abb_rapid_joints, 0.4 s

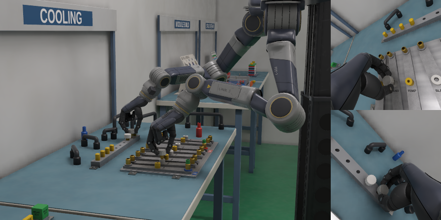R joints 35 45 -80 77 19 -59 45, 583 -128 54, 0 0 -100, 100 2 0, 19, tips 15 29 124, 24 64 125, 6 62 125, -9 40 61, -20 39 55. L joints 79 31 -108 108 2 -71 50, 445 196 61, 0 0 -100, -98 -18 0, 19, tips 15 -29 125, 24 -62 125, 6 -64 126, -10 -43 56, -22 -42 51. Torso joints 671. Base. Camera 379 1584 440, 4 -98 -18, -100 -4 0
T_ROB_R: MoveAbsJ [34.6,45.2,-79.8,77.0,18.8,-59.5,45.2], vmax, fine, tool0;
T_ROB_R: g_MoveTo 19.1;
T_ROB_R: Set_thumb [15.1,29.2,124.1];
T_ROB_R: Set_index [23.9,64.4,125.1];
T_ROB_R: Set_middle [6.2,62.2,124.7];
T_ROB_R: Set_ring [-9.4,39.9,61.4];
T_ROB_R: Set_little [-20.4,39.2,55.1];
T_ROB_L: MoveAbsJ [78.5,31.3,-108.3,107.8,1.8,-70.7,50.0], vmax, fine, tool0;
T_ROB_L: g_MoveTo 18.5;
T_ROB_L: Set_thumb [15.2,-29.4,124.6];
T_ROB_L: Set_index [24.0,-61.9,125.2];
T_ROB_L: Set_middle [6.4,-63.9,125.9];
T_ROB_L: Set_ring [-10.4,-43.0,55.7];
T_ROB_L: Set_little [-21.9,-41.6,51.0];
Set_torso [671.3];
Set_base [0.0,0.0,0.0];

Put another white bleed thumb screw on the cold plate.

T_ROB_R: MoveAbsJ [40.3,44.0,-85.9,91.0,20.1,-64.1,41.5], vmax, fine, tool0;
T_ROB_R: g_MoveTo 3.8;
T_ROB_R: Set_thumb [16.9,47.3,119.0];
T_ROB_R: Set_index [22.2,54.2,122.3];
T_ROB_R: Set_middle [5.4,53.2,121.7];
T_ROB_R: Set_ring [-10.3,40.8,57.1];
T_ROB_R: Set_little [-20.9,40.4,52.0];
T_ROB_L: MoveAbsJ [78.5,31.3,-108.1,107.9,1.9,-70.9,49.9], vmax, fine, tool0;
T_ROB_L: g_MoveTo 3.4;
T_ROB_L: Set_thumb [17.2,-49.5,117.6];
T_ROB_L: Set_index [22.7,-52.9,122.1];
T_ROB_L: Set_middle [5.7,-53.8,121.8];
T_ROB_L: Set_ring [-10.6,-43.4,55.4];
T_ROB_L: Set_little [-21.3,-41.0,51.1];
Set_torso [670.0];
Set_base [-0.2,0.1,0.0];
